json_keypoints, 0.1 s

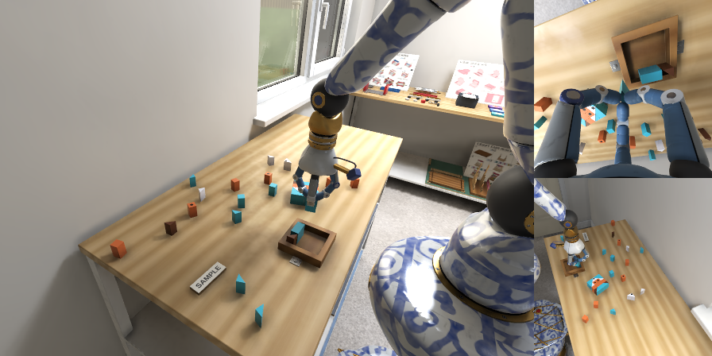R 407 -66 93, 0 -1 -100, 73 69 0, 7, tips 0 -12 133, 9 5 133, -11 6 133. Base. Camera 247 479 489, 40 -75 -52, -87 -50 5
{"arm": {"points": [406.9, -64.9, 212.8, 397.0, -74.9, 92.8, 416.7, -56.2, 92.7], "thumb": [0.0, -11.7, 132.9], "index": [9.4, 5.5, 133.2], "middle": [-10.7, 6.0, 132.9]}, "base": [0.0, 0.0, 0.000]}

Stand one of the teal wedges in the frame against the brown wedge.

{"arm": {"points": [417.3, -17.7, 210.6, 412.7, -28.4, 90.5, 424.2, -7.4, 90.6], "thumb": [0.0, -10.6, 132.1], "index": [6.7, 3.7, 132.5], "middle": [-9.5, 5.2, 132.0]}}
